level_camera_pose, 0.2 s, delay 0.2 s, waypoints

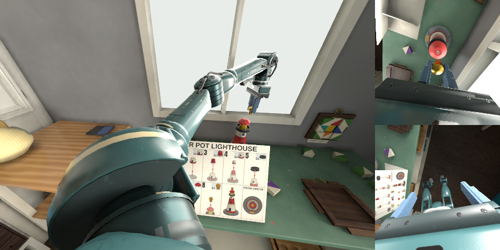R 383 141 -29, 0 100 0, 42 0 -91, 110. L 310 248 554, -1 100 -1, -2 1 100, 26. Base. Head 65 31. Camera 583, 0 52 85, 100 0 0
R596535243500600500542500409110 L577562388499600499498501600026 B500500500 E500500

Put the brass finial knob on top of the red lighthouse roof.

L572565387499600499499501600021
